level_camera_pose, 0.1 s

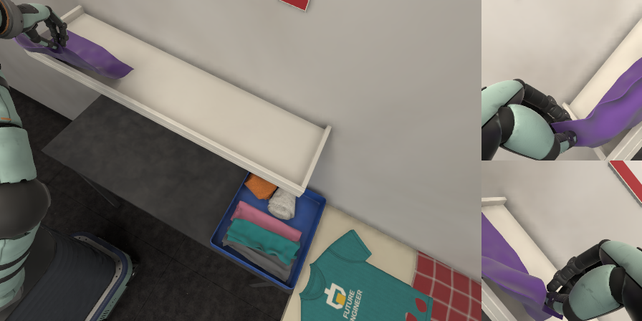R -349 422 471, 5 99 15, 33 -16 93, 0, tips 14 35 103, 18 48 105, 4 47 104. L -533 422 566, 9 99 13, -57 16 -81, 0, tips 13 -37 102, 19 -47 104, 3 -46 103. Base. Camera 1776, 10 89 45, 99 -12 0
R413605368505599515533484593000t500500500i500500500m500500500 L367605392509599513443516419000t500500500i500500500m500500500 B500500500

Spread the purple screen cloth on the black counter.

R412601363506598516533483593000t501512495i499489496m500497499 L364601387510598514443517419000t501491496i499510496m500501499
